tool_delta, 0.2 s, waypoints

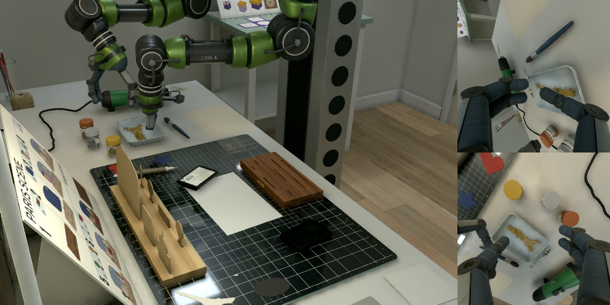R -311 509 1247, -3 100 -4, -95 -2 30, 80, tips 0 -49 146, 12 48 146, -12 48 146. L -202 550 1265, -4 66 75, -13 74 -66, 16, tips 0 17 129, 12 -16 131, -12 -16 131. Base. Camera 634, 0 47 88, 100 0 0

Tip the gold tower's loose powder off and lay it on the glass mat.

R435528502502495532501t500501500i500499501m500499501 L490502505481513527501t500500500i500499500m500500500 B500500500
